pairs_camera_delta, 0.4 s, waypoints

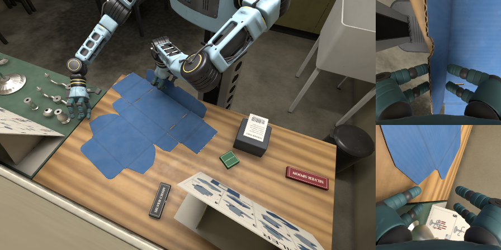R -453 -27 880, 10 99 -5, 15 -6 -99, 57, tips 19 -36 118, 19 37 119, -19 37 119, -19 -37 119. L -105 -190 1005, 0 54 84, -66 63 -41, 25, tips 19 21 109, 19 -20 109, -19 -21 109, -19 21 109. Base. Camera 776, 0 -54 -84

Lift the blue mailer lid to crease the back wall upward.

R: position x=+0 y=+0 z=+0 grip=+1 thumb thumb_x=+0 thumb_y=+0 thumb_z=+0 index index_x=+0 index_y=+0 index_z=+1 middle middle_x=+0 middle_y=+0 middle_z=+0 ring ring_x=+0 ring_y=+0 ring_z=+0 | L: position x=+0 y=+0 z=+0 rotation rx=+0.0 ry=-0.1 rz=+0.0 grip=-11 thumb thumb_x=+0 thumb_y=-6 thumb_z=+0 index index_x=+0 index_y=+5 index_z=+0 middle middle_x=+0 middle_y=+6 middle_z=+0 ring ring_x=+0 ring_y=-5 ring_z=-1 | base forward=+0 left=+0 turn_left=+0.0
